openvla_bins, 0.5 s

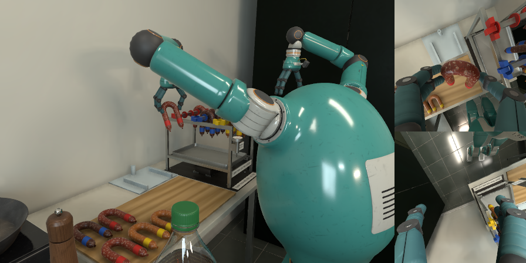R 416 -184 1234, -2 97 23, -83 11 -54, 126, tips 0 -75 146, 12 74 147, -12 74 147. L -111 -96 1114, -9 89 46, 87 -15 47, 65, tips 0 43 145, 12 -41 147, -12 -38 146. Base. Camera 504, 1 -97 -23

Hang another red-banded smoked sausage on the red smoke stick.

128 128 128 128 128 128 255 128 128 128 128 128 128 128 128 128 145 70 171 164 190 150 101 128 128 128 128 128 128 128 128 128 128 128 128
